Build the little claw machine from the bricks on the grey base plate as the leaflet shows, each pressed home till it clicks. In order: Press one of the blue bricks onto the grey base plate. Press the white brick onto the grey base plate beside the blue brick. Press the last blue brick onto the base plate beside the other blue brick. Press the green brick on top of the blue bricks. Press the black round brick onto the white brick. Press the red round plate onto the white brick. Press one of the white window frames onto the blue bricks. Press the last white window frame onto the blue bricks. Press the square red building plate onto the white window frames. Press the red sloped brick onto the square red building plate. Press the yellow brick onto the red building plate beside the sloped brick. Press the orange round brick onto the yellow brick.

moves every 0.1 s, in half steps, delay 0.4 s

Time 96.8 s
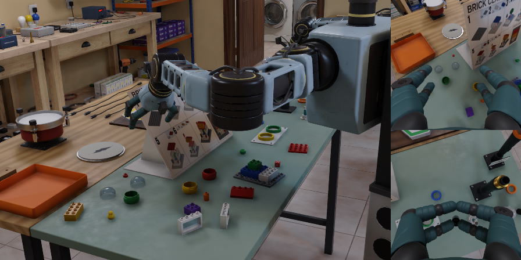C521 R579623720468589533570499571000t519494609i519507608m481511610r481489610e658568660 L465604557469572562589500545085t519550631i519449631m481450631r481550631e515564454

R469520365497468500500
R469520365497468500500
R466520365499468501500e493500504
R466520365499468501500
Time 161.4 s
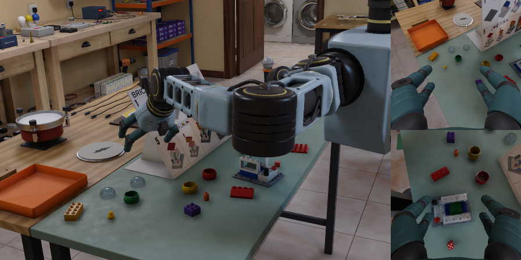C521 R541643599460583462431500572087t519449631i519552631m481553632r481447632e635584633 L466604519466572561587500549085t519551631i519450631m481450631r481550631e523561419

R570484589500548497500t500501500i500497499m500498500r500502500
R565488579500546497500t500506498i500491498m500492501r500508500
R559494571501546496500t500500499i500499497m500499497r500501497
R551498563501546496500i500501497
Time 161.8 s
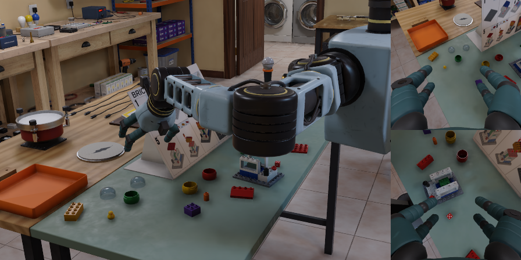C521 R553640616452584475453500588063t519462621i519540625m481540625r481460625e653578632 L466604519466572561587500549085t519551631i519450631m481450631r481550631e522561419

R548504557501548496500
R548514560500546497500
R552528564501546499500
R551550563500544497500
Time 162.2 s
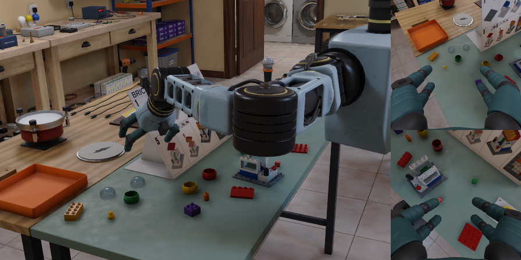C521 R564638629449585489479500598055t519464620i519535622m481536623r481464623e665574628 L466604519466572561587500549085t519551631i519450631m481450631r481550631e522561419

R544568553500542497500
R530570535500536497500
R514560517501528499500
R507540504
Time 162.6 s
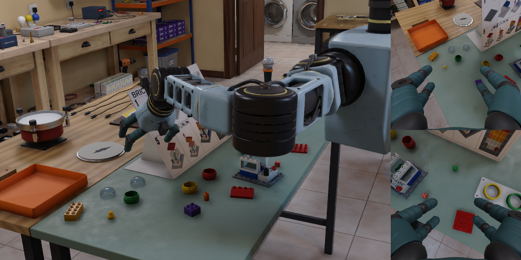C521 R572641640449586503506501600060t519462620i519538620m481538620r481462620e672571625 L466604519466572561587500549085t519551631i519450631m481450631r481550631e522561419

R503522500501508499500
R501508499
hold
R501502499
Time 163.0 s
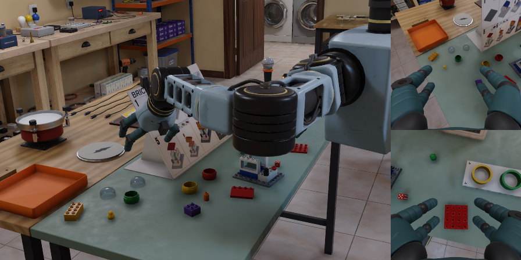C521 R577652646451586513526501597060t519462620i519538620m481538620r481462620e672573624 L466604519466572560587500549085t519551631i519450631m481450631r481550631e522561419

hold
hold
hold
hold
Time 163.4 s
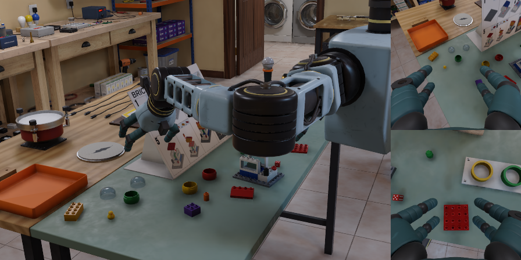C521 R577654646452587514528500596060t519462620i519538620m481538620r481462620e671574625 L466604519466572560587500549085t519551631i519450631m481450631r481550631e522561419

hold
hold
hold
R500498497
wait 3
R501514499
R501530499
R501544499
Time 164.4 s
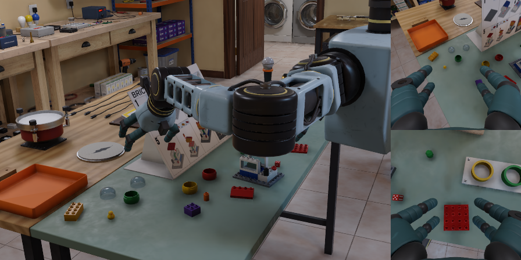C521 R577655646452587514528500596060t519462620i519538620m481538620r481462620e671574625 L466604519466572560587500549085t519551631i519450631m481450631r481550631e522561419

R501548499501498501500
R503544500e480510509
R503538497e485506507
R501524499500500500500e490506504
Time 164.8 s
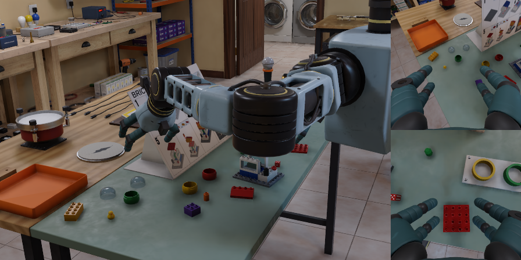C521 R577657646452587514528500596060t519462620i519538620m481538620r481462620e670574625 L466604519466572560587500549085t519551631i519450631m481450631r481550631e522561419

Re496504502
hold
Rt500507494i500493494r500507494
Rt500508494
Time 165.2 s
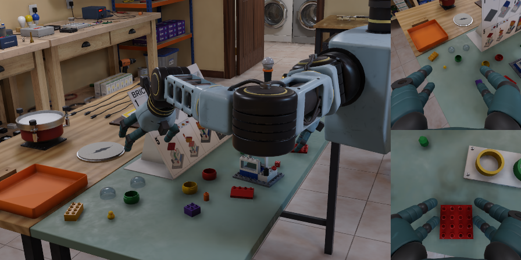C521 R577665646451586514527500596060t519462620i519538620m481538620r481462620e668576626 L466604519466572560587500549085t519551631i519450631m481450631r481550631e522561419

R503502500t500507494i500493494r500505496
Rt500505496i500494495r500497502
Rt500501500i500498500m500496499r500502500
Rt500502501i500496501m500492499r500506499
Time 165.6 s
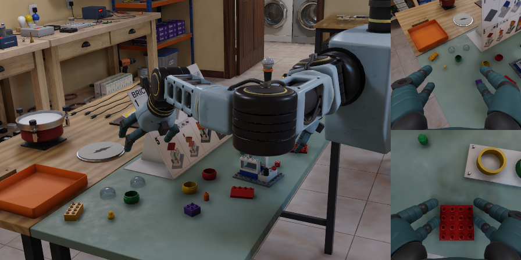C521 R577665646452586514527500596052t519466617i519535618m481539620r481465618e667577626 L466604519466572561587500549085t519551631i519450631m481450631r481550631e522561419

Rt500501501m500492499r500507498
Rt500503499i500496499m500492498r500508497
Rm500492498r500507497
hold
hold
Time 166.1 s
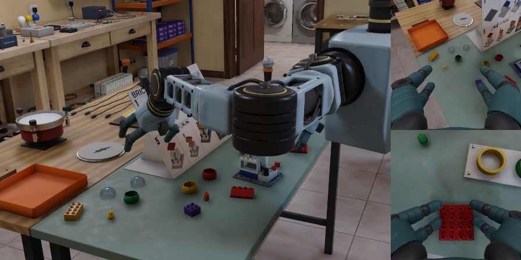C521 R577665646452587514527500596041t519472613i519528614m481537619r481468616e667577626 L466604519466572560587500549085t519551631i519450631m481450631r481550631e522561419

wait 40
R503496497
R503490497
R503482500
R501478501t500500499
R500482500t500501499i500498499m500493498r500507497
Rt500502498i500497498m500492497r500508496
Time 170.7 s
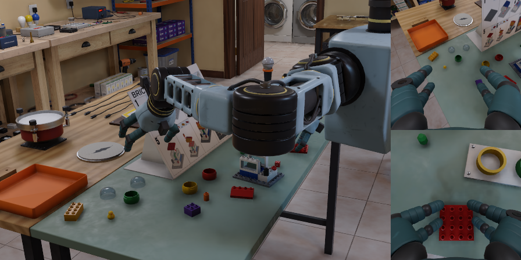C521 R577665646452587514527500596034t519475613i519525613m481536619r481469615e667577626 L466604519466572560587500549085t519551631i519450631m481450631r481550631e522561419

R501494499i500497498m500491497
Rt500502499i500497498m500490497r500509496
Rt500497501i500505500m500493493r500501498
Rt500496501m500491491r500502497
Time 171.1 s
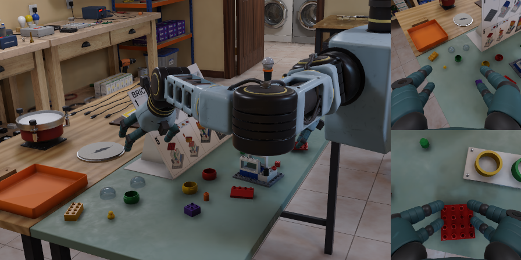C521 R577663646452587514528500596034t519475612i519524613m481534618r481471614e668576626 L466604519466572560587500549085t519551631i519450631m481450631r481550631e522561419

R501500499m500491491
Rm500491491r500504496
Rm500491491r500506495
Rm500491490r500507493
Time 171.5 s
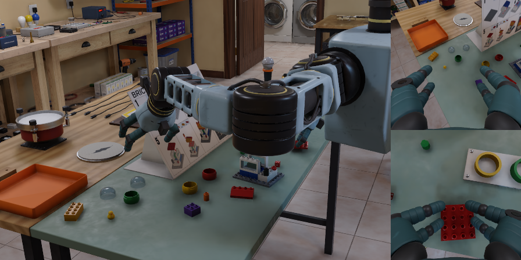C521 R577662646452587514528500596030t519476611i519522611m481534617r481471614e668576626 L466604519466572560587500549085t519551631i519450631m481450631r481550631e522561419

R501496499m500491490r500509492
R498482496m500491490r500510491
R491464489500502500500m500490489r500511490
R471452467500504500500r500511489
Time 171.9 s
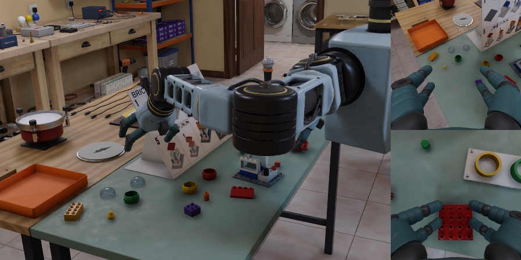C521 R577662646452587514527500596038t519473611i519527612m481531614r481468616e668576626 L466604519466572560587500549085t519551631i519450631m481450631r481550631e522561419

R449448440500508500500m500489488r500512488
R429452418500516500500m500489487r500513487
R417456407500526500500r500514486
R412462401500530500500m500488486r500514484
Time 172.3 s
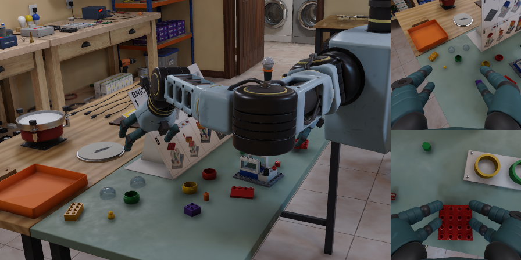C521 R577660646452587514528500596038t519473611i519527612m481530614r481467616e669575626 L466604519466572560587500549085t519551631i519450631m481450631r481550631e522561419

R410466400501528501500e394542526
R412468399501526501500
R412472399501526501500r500515484
R417476401499528501500
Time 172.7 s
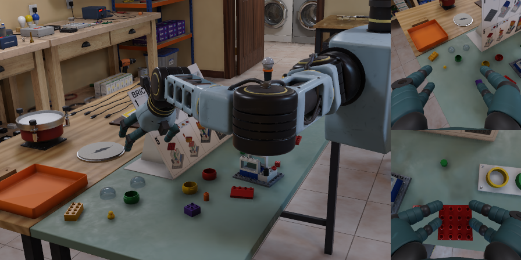C521 R566652634454587518535500594038t519473611i519527612m481530614r481467616e663577628 L466604519466572560587500549085t519551631i519450631m481450631r481550631e522561419

R422480408499528501500
R433486419499522501500
R445492433500514500500
R458504449500508500500m500487486
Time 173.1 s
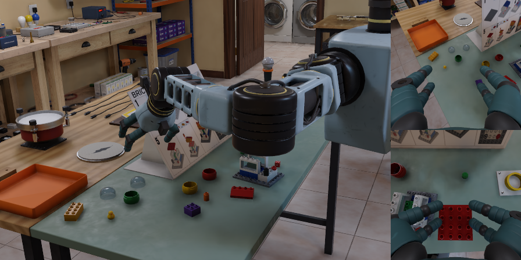C521 R551647618457587525550499587038t519473611i519527612m481530614r481468615e644585632 L466604519466572560587500549085t519551631i519450631m481450631r481550631e522561419

R468512461
R481514476501502501500
R493512487
hold
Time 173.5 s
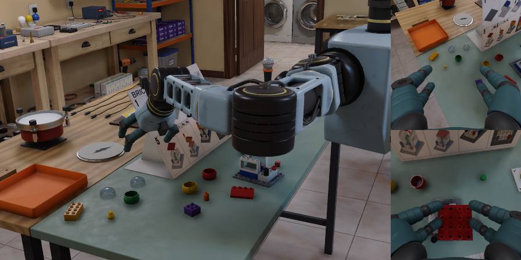C521 R538644604461587531562500579038t519473611i519527612m481530614r481468615e624592629 L466604519466572560587500549085t519551631i519450631m481450631r481550631e522561419

R503504500499500501500
hold
R501502501
hold
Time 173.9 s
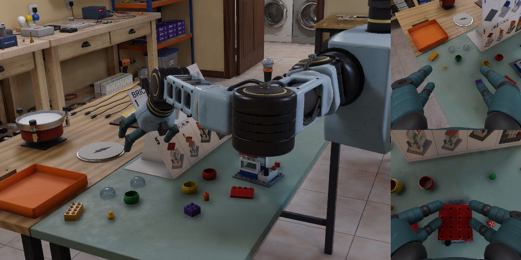C521 R534646599462587532563499578038t519473611i519527612m481530614r481468615e617594626 L466604519466572560587500549085t519551631i519450631m481450631r481550631e522561419

Rr500516484
hold
hold
Rm500486486
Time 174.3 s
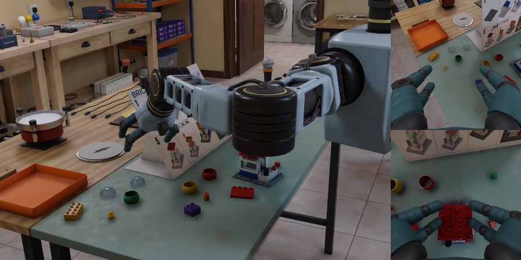C521 R534647599461587532563500578038t519473611i519527612m481530614r481468615e617594626 L466604519466572561587500549085t519551631i519450631m481450631r481550631e522561419

hold
R504498501
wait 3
R504500501500498500500
R504500504500494500500
R506500506500492500500
R504500504500492500500
R504500504500494500500
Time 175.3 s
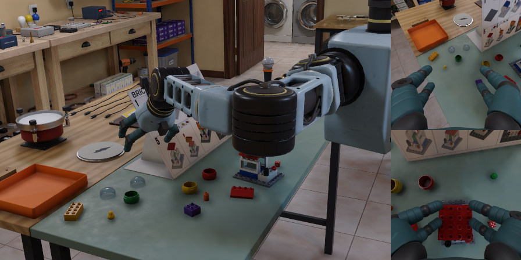C521 R534647599461587532563500578038t519473611i519527612m481530614r481468615e617594626 L466604519466572561587500549085t519551631i519450631m481450631r481550631e522561419

R504502501r500517484
R503502500
R503502500
Rm500485486
